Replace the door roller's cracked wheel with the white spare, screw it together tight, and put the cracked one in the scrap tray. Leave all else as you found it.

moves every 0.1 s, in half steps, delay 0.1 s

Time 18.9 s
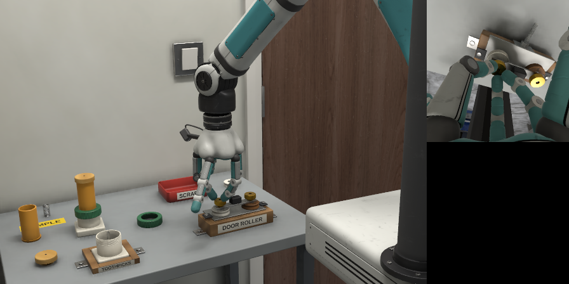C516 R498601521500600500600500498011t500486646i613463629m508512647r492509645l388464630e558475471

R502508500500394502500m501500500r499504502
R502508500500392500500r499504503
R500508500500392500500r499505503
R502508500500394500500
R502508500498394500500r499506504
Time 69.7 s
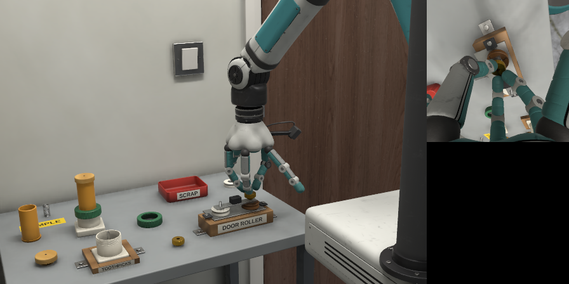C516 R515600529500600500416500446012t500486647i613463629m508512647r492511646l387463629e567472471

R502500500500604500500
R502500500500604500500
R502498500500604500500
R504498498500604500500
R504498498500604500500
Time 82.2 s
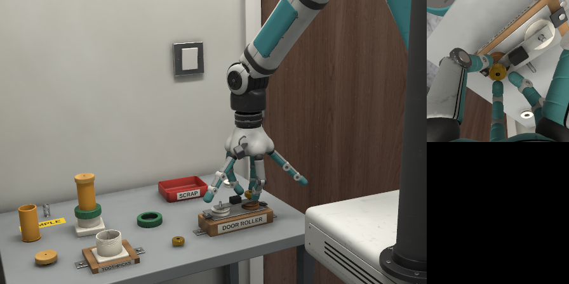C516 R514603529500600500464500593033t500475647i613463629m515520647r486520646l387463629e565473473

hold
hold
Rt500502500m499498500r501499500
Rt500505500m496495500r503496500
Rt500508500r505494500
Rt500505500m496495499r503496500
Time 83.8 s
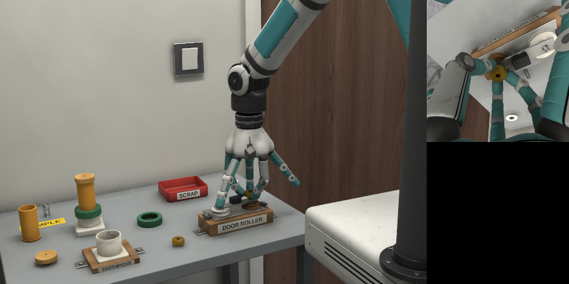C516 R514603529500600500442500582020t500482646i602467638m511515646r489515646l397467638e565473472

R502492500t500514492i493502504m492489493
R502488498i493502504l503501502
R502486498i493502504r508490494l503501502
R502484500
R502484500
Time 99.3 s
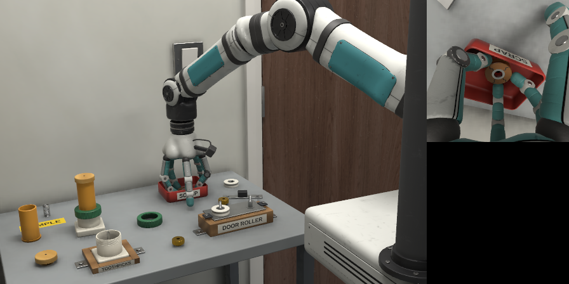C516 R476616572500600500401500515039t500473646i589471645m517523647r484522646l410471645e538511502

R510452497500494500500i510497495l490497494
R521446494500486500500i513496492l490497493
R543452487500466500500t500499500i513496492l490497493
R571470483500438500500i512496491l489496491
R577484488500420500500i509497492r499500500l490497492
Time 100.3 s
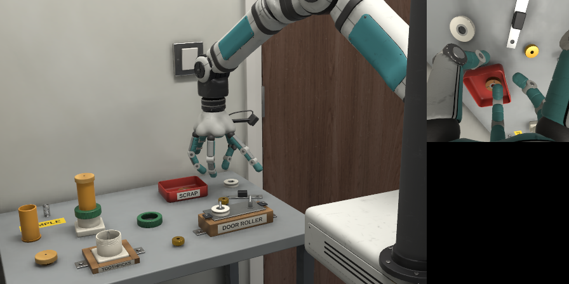C516 R497603572500600500434500425047t500468647i613464629m519526647r481525646l388463630e551495498

R539498564500418500500
R530522561500440500500
R519542546500462500500
R510542521500482500500
R504530504
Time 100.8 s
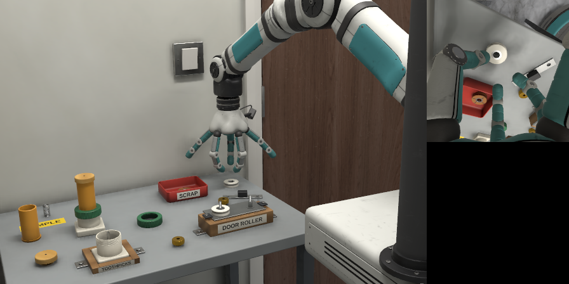C516 R505607587500600499493499400047t500468647i612463629m519526647r481525646l388463629e553503507

R502512498502500500500
hold
hold
R504512500
R506526499
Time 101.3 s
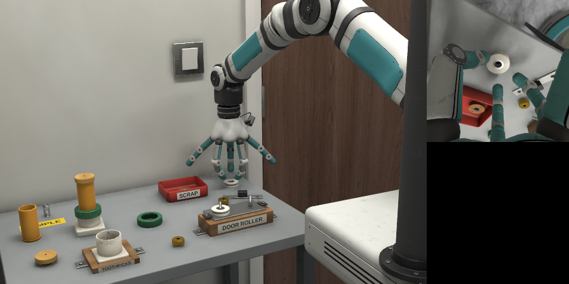C516 R505611588500600500495500400047t500468647i612463629m519526647r481525646l388463629e553505508

R504530498
R502524498
R502512498
hold
hold
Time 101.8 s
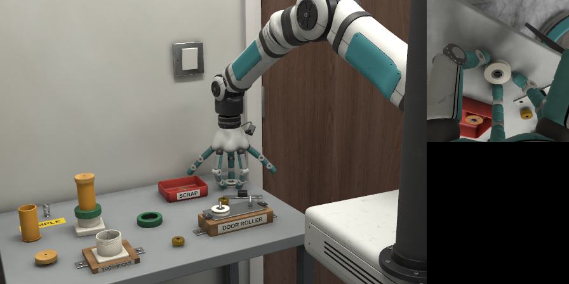C516 R506618588500600500495500400047t500468647i612463629m519526647r481525646l388463629e552508510

Rt500503500m497497499r502498500
Rt500505500m497495500r503497500
hold
Rt500505500m497496500r502497500
Rt500504500m497497500r502496500
Rt500499500m499499500r502496500
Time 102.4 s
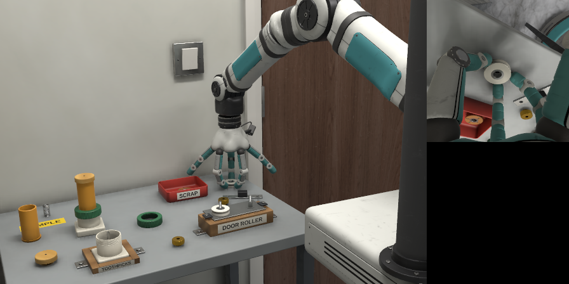C516 R506618588500600500495500400038t500473647i612463629m516522647r484523646l388463629e552508510

Rt500503498m498497498r501499499
Rt500508497i498501502m496494497r503496498l503501503
Rt500512495i495502504m495493496r504495497l506502505
Rt500510496i494502505
R504488498502502502500i494502505m495492496r505494496l506502505
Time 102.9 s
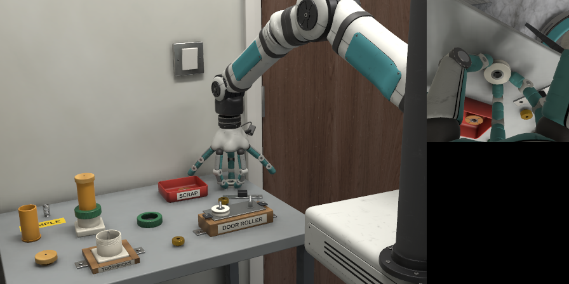C516 R506618588500600500495500400035t500475646i609465632m515521647r485521646l391464633e552508510

R503470494504504502500t500510495i494502505l506502505
R504456483509512507500i494502504l506502504
R507456467520526516500i494502504l506502504
R511456455527536523500i494502504m494491496r505493497l506502504
R514454442527542529500i494502504l506502504
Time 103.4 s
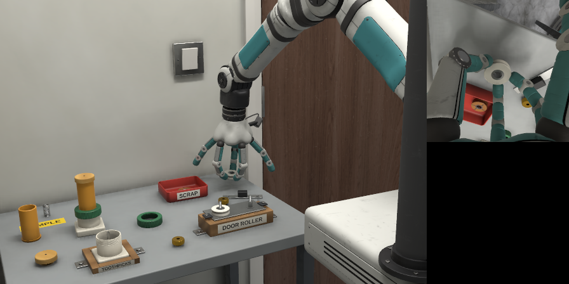C516 R506609583492599512480510403035t500475646i601467638m515521647r485521646l400467639e555497503

R515454434526548534500i494502503l507502504
R515454428520554536500t500510495i494502503l507502504
R514458418508562537500i495501503m494491495l506502503
R517462410496566539500
R517470412483566532500i497501502l503501501
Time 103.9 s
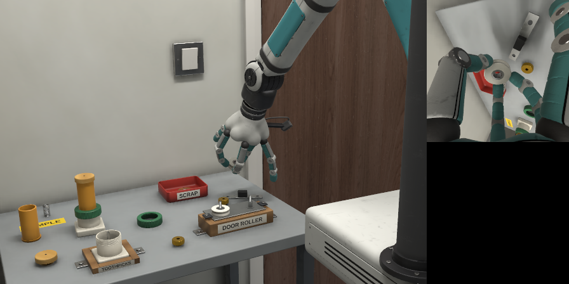C516 R509597564474589537430510429035t500475646i593470643m515521647r485521646l409470644e567475479

R515478416474564523500i497501502
R512488420467562515500
R510498427460560502500
R511506431453558493500
R509512437452556485500
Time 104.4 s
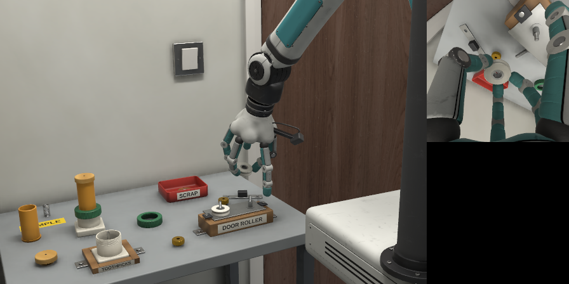C516 R513594542482595526402486483035t500475646i590471645m515520647r485521646l411471645e574469465

R510518441454554479500
R508522457466540481500
R504526477483518490500
R503520492491506495500
hold
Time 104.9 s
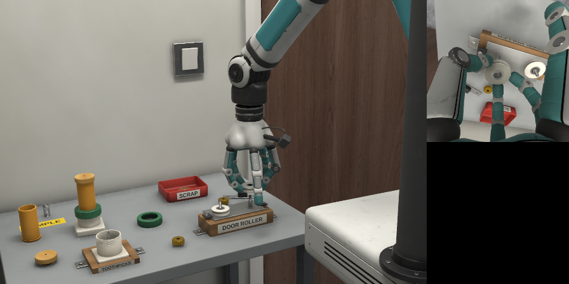C516 R515600529500600500402500520035t500475646i589471645m515520647r485521646l411471645e567472470

R504498500500500500500
hold
R502498498
R500506498
R502518498
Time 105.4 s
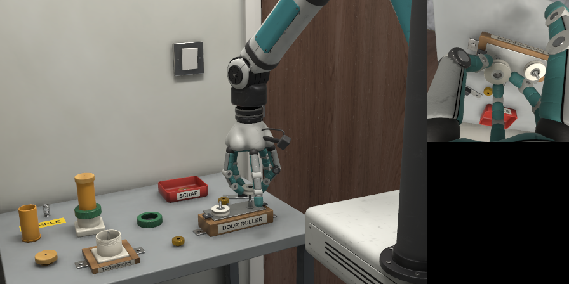C516 R515600529500600500402500520035t500475646i589471645m515520647r485521646l411471645e567472471

R502524500
R502524500
R502522498
R502520498
R504514500
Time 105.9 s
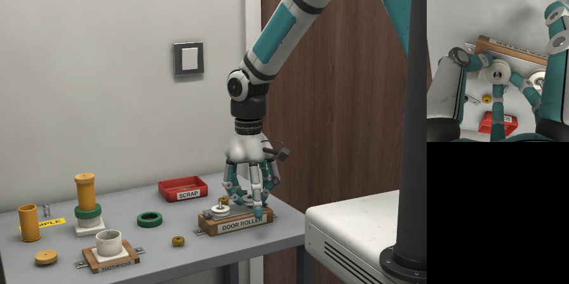C516 R514607529500600500402500520035t500475646i589471645m515520647r485521646l411471645e564474474

hold
hold
R502498498t500509496m495492496
R502500498t500504498m498496498r502497498
Rt500499500m500501500r500501500
hold
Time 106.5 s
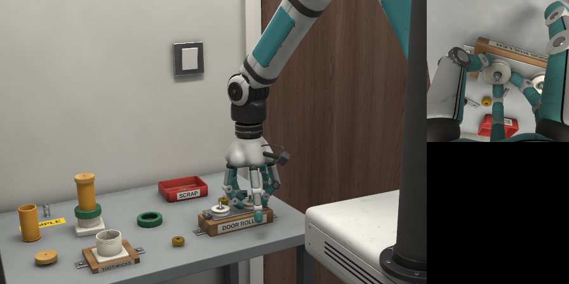C516 R514609529500600500402500520036t500474646i589471645m515521647r485521646l411471645e563475475

Rm500501500r500501500
R502494500t500499500m501500500r499501500
R502476500t500498500i502500499m502502500r499502500l498500499
R502456502500504500500t500494500i506498497m504505500r497504500l494498497
R502450518500522500500t500495500i513496492l486495492
R500458540500544500500i513496492l484495491
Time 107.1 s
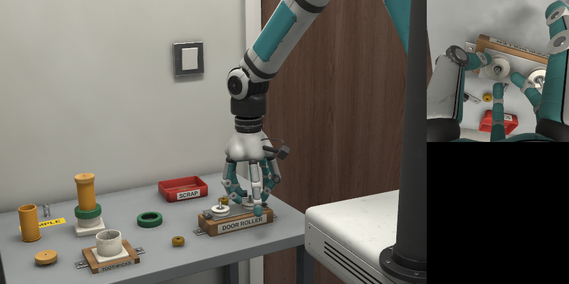C516 R514604529500600500402500522043t500471646i591470644m517524647r483524646l410470644e565473473

R499482566500574500500i513496491l487496492
R497502589500598500500i510497492l489497492
R496510599500608500500i509497493
R496512597502610500500i506498495
R497518589502600500500l496499496
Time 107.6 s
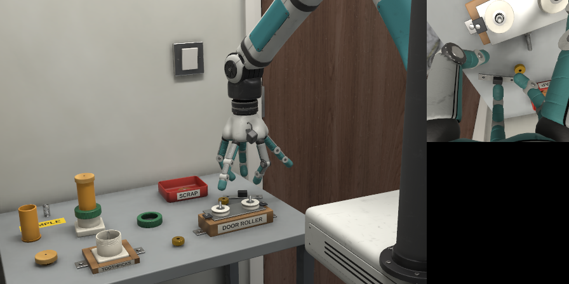C516 R513600549500600499443501582050t500467646i609465632m520527647r481527646l391465633e562478483

R498526575502584502500
R501534544502552502500i502499498
R502534516502522500500l496499496
R502518502
R502504498i501500499
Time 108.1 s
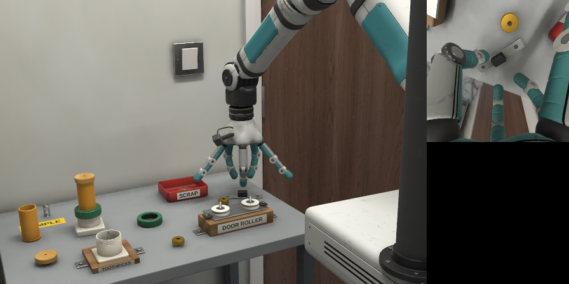C516 R512608566500600500503500600050t500467646i612464630m520527647r481527646l390464632e558488495

hold
hold
R502514498t500501500m498498499r500499500l498499498
R502532496t500504500i502499498m496495499r502496500
R502536498
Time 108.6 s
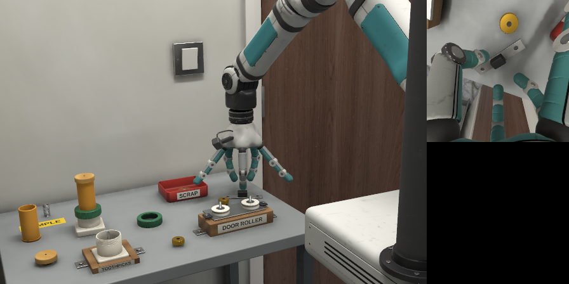C516 R512610565500600500503500600050t500468646i611464631m520527647r481527646l389464631e557489495

R502528498t500504500m497496500r502496500
R502516498t500504500m498497500r503496500
Rt500504500m498497500
Rt500501500m500499500r501500500
Rt500504498i499500501m497496498r502497498l501500500
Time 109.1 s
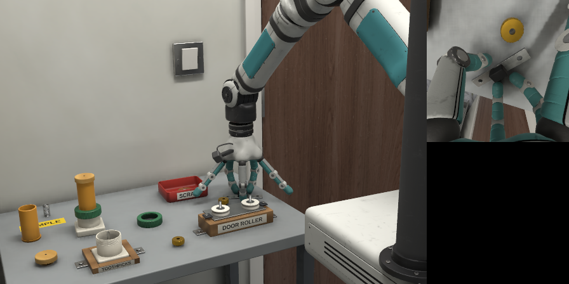C516 R512617565500600500503500600036t500474646i613463629m515521646r484521646l388464630e556491498

Rt500502500i500500499m499498500r501498500l499500499
Rt500505501m497496501r503495501
Rt500507501m496494501r505494501l497499497
Rt500510500m494492500r506491500
Rt500502499i503499497m498498499r502498499
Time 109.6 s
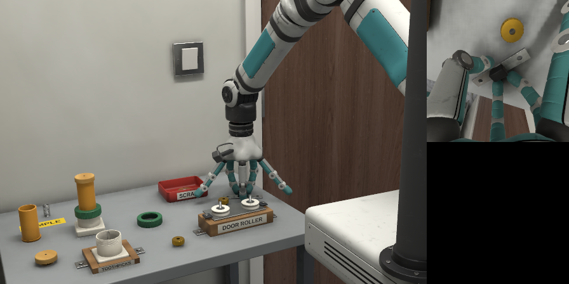C516 R512617565500600500503500600026t500480647i609464632m512517647r487517647l390465632e556491497

Rt500506497i502499498m496495497r503495497l499499499
Rt500509495i499500501m495493496r505494496l502500502
Rt500511495i496501503m495492496r505493496l505502504
R502494500t500509495i495502504m496493496l507502506
R502480498t500509495i494502504r503493496l506502505
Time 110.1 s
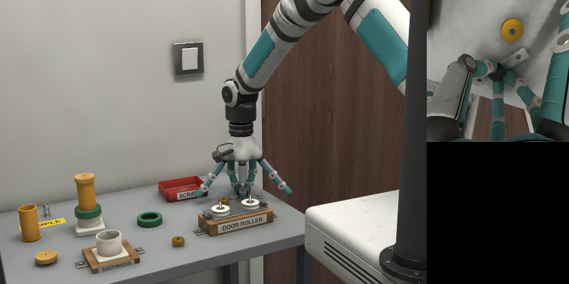C516 R512617565500600500503500600014t500485646i607465635m508513646r492513646l392465634e556491497

R501462492500498500500i494502504l506502505
R499452468500490500500i494502504m497493496l504501503
R494448440500480500500i494502504
R489454417500472500500i493502504m497492496
R488460405498468500500
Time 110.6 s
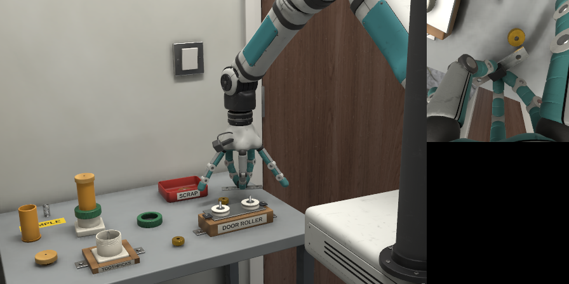C516 R511608558500600500495500600013t500485646i598468641m508512646r492513645l400467640e558485490

R487464399498466500500
R488466401500466500500i497501502r502493497
R489470411500470500500
R492478426498474500500
R497498454498484500500
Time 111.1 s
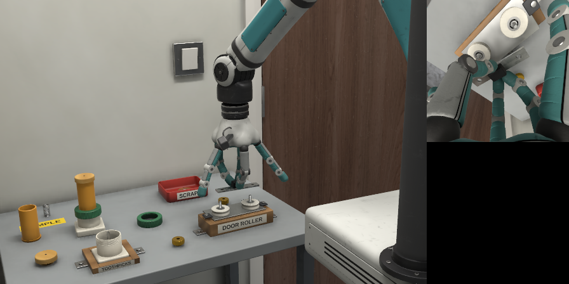C516 R507598532500600501465499594013t500485646i592470644m508512646r492512645l400467640e563474473

R500514478498492500500
R501512492i501500499
hold
hold
Ri498501500m498492495r501492496
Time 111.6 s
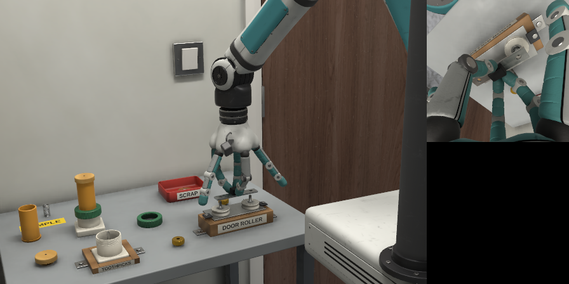C516 R506600525500600500457500590013t500485646i592470644m508512646r492512646l400467640e563473470

R502500500
R500508502
R500516502
R500520500
R502518500i500500501m499492497r501493497
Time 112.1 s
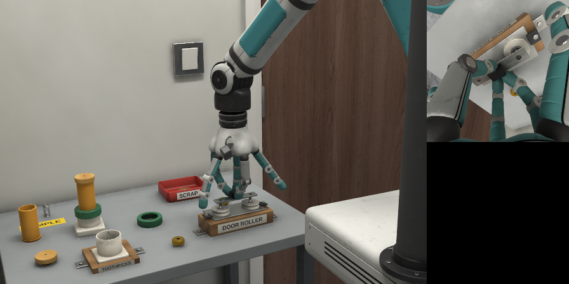C516 R506602526500600500457500590013t500485646i589471644m508512645r492512645l400467640e562474471

R502510500
hold
R504498498
hold
Rt500507496m499494497r501495498
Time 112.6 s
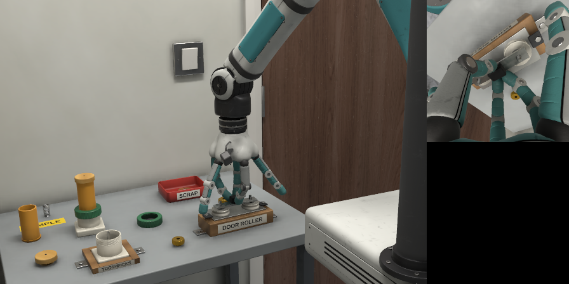C516 R506605526500600500457500590013t500485646i589471645m508512645r492512645l400467640e561475473

R502500500t500503499m500498499r500498499
Rt500499500m500501500r499500500
Rr499501500
Rm501501500
Rt500499500r499501500
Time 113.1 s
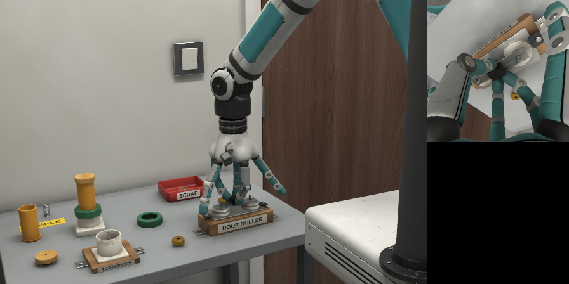C516 R506605526500600500457500590016t500483646i589471645m508513646r491513646l400467640e561475473

R502496498t500497500m503502500r498503500
R502478498t500493500i508497496m505505500r496506500l496499497
R498460496500494500500i513496492l492498493
R478458480500468500500i516495489m503504501r497504501
R454466463500440500500i514495489m502503501l494498495
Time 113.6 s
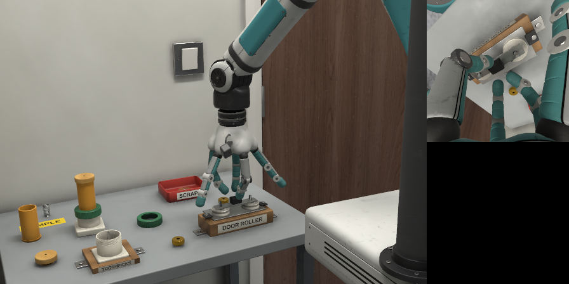C516 R505600525500600500453500588029t500476646i598468641m513518646r487518646l397467638e562473471

R434482449500416500500i511496491r499501501l494498495
R424498442500402500500l496499497
R421516438498398500500i504499497l496499497
R423530438498400502500i503499498l496499497
R436542448500414502500l496499496
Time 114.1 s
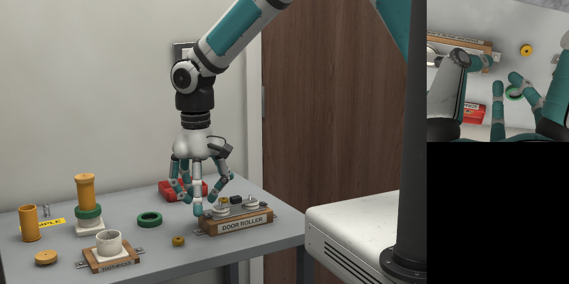C516 R485599510501600500402501522032t500475646i612463630m514520646r486519647l393465634e556475467

R452546461500434502500l496499496
R473542477498464502500
R491534491500488502500
R502518498500496500500
hold
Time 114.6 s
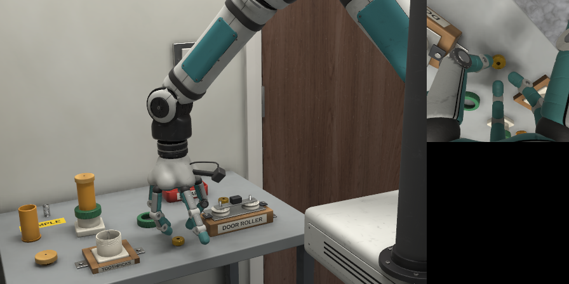C516 R475611503500600500402500480032t500475646i613463629m514520646r486519647l392465634e545481467

hold
R502514498
R502528496
R504530498
R504524500
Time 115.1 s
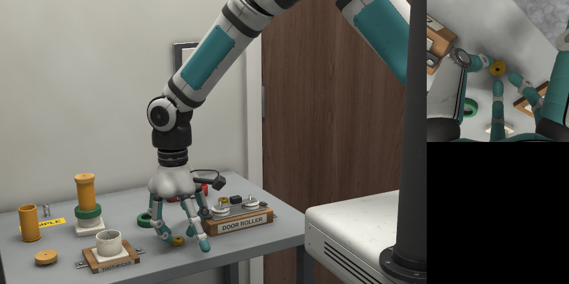C516 R475615502501600500402501480032t500475646i613463629m514520646r486519647l392465634e543483468

R504514500
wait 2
Rt500501500m499499500r501499500l495498495
Rt500505500m497496500r503496500
Rt500508500m495493500
Rt500505500m497496500r503496500
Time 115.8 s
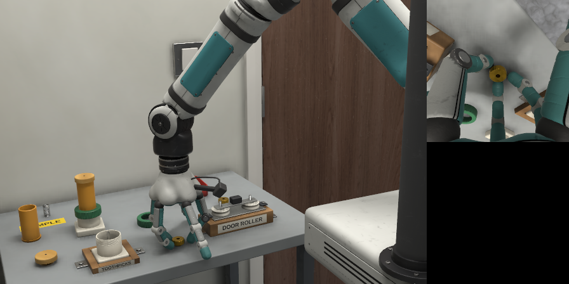C516 R476618502500600500402500480030t500477646i613463629m513519647r487518647l392465633e541484469

Rt500505500m497496500r503495500
Rt500502499m499498499r501498499
Rt500506497i498501502m496495497r503496497l497499498
Rt500510494i495502505m494492495r505493495l501500501
R502496498t500511494i493502506m494491495r506492495l504501504
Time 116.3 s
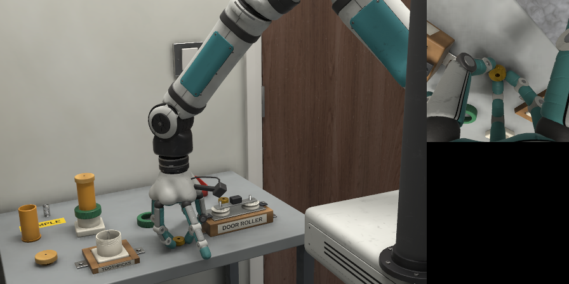C516 R476618503500600500402500480021t500482647i612463630m511515647r489515647l390465632e541484469

R504478500500502502500i494502506l506502505
R509460505500504502500i494502505l506502505
R526448519500514500500i494502505m494492495l506502505
R546442537500526500500i494502504
R566446553500536500500
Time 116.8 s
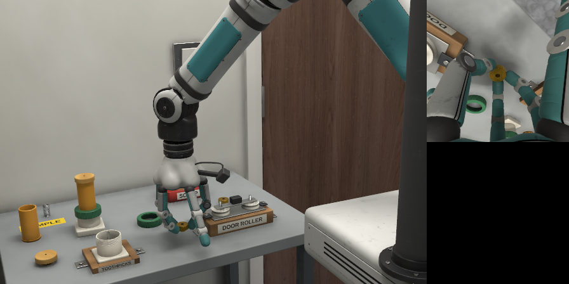C516 R479609506500600500401500488020t500482646i603466638m510515647r489515647l398467639e546480468

R575452561500542500500
R570458555500540498500i496502503m495491495
R559468546500534498500i494502504
R539492530500522498500
R520510516502512500500i498500501
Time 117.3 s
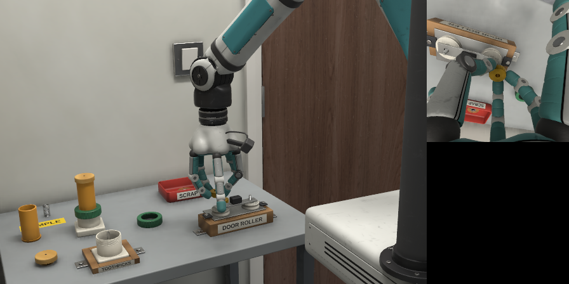C516 R497598520500600499403500523020t500482646i596469642m511515647r489515647l400468640e559474469

R509510505
hold
hold
Ri499501500
R502500500
R502510500
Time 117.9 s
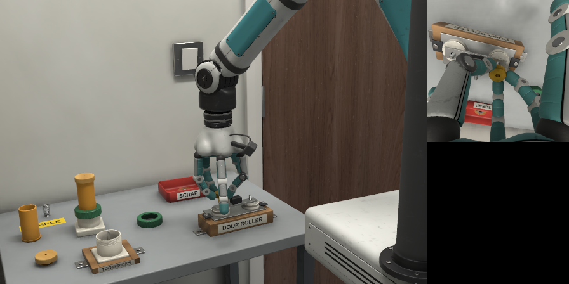C516 R498600521500600500403500526020t500482646i595469643m511515647r489515646l400468640e560474470

R500516500i497501501
R500512500i496501502
hold
hold
hold
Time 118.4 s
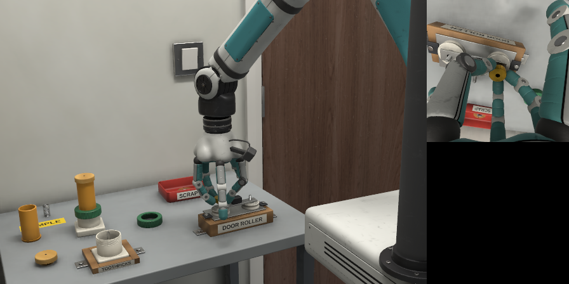C516 R498603522500600500403500526020t500482646i591471645m511514647r490515646l400468640e558475471

R502502498
R502504498500506500500
R502502500500542500500
R502500500500578500500
R502500500500594500500i499500500m493493495r503493496
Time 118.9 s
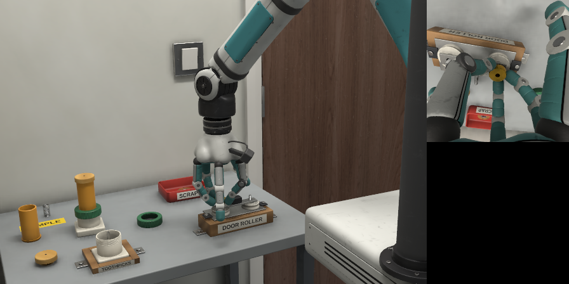C516 R498604522500600500408500539020t500482646i590471645m511514647r490515646l400468640e558475471

R502500500500598500500
R502500500500598500500
R504500500500590500500
R504500500500556502500
hold
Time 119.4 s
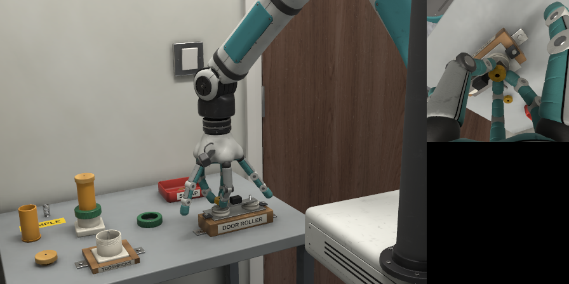C516 R498604522501600500473500596020t500482646i589471645m511514646r489515646l400468640e557476472

R502500500500502500500
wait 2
R504498500t500508496m496494496r503495497
Rt500503499m498498499r501498499
R502498500t500499500m500501500r500501500
R502494498
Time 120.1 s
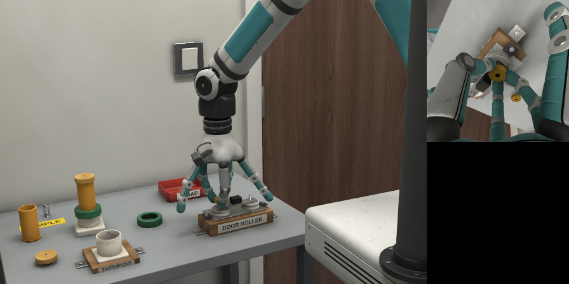C516 R498604522500600500481500598021t500481647i589471645m511514647r489515646l400468640e558475472

R504482498m500501500r499501500
R504470498t500499500m500501500
R504476498t500497500m502502500r498502500
Ri508498496m503503500l496499497
Ri513496492l493498495
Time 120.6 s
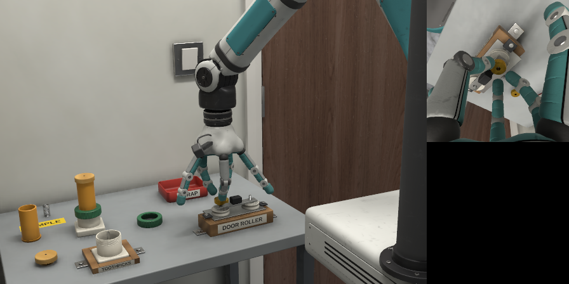C516 R498600521500600500481500598026t500478647i589471645m512517647r488517646l400468640e560474470

Rt500499500i513496492m501502500r499501500
R502498500500494500500t500502500i518494487m498498500r501499500l490497491
R502498500500464500500t500505500m497496500r503496500
R502498500500432500500t500505500m497495500
R504498498500418500500t500505500m497495500r503496500
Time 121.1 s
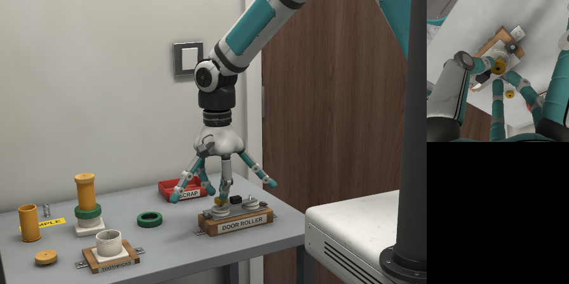C516 R498600522500600500462500593024t500480647i611464631m512516647r488516647l391465633e559474470

R504498498500414500500t500505500m497496500r503496500
R502498500500414502500t500509495i499501501m494493495r505493496l497499497
R502498500500416502500t500501500i501500500m498498500r501499500l496498496
R502498500500416500500t500499501r500500501l498499498
R502498498500414500500m501502502
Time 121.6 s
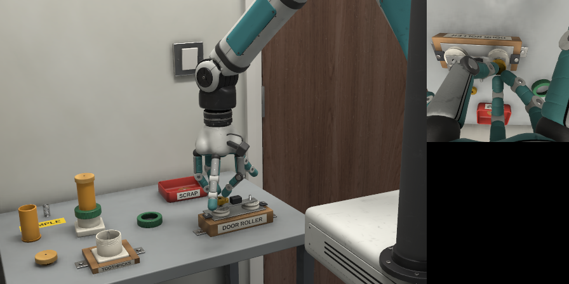C516 R498600522500600500407500536010t500487645i613463629m507510646r492511645l390465632e560474470

R502498498500414500500l496499496
R504498500500416500500l496499496
R504498500500416500500
R502498500500414500500
R502498498500414500500
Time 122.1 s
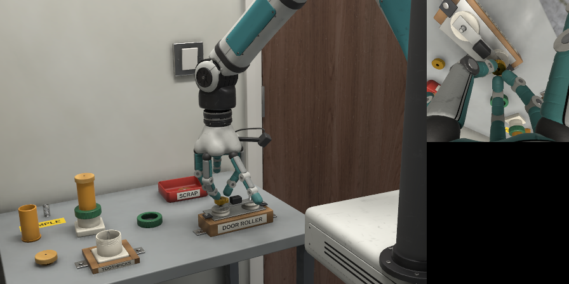C516 R498600522500600500410500457013t500485647i612464630m508512647r491512647l390465632e560474470

R502498498500416500500
R502498498500416502500
R502498500500414502500
R504498500500414500500
R504498500500416500500
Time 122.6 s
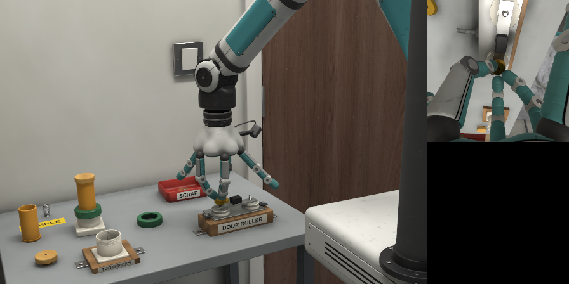C516 R498600522500600500470500404013t500485647i612464630m508512647r491512647l390465632e560474470

R502498498500416500500
R502498498500414500500
R502498500500414500500
R504498500500422502500
R504506500500452502500
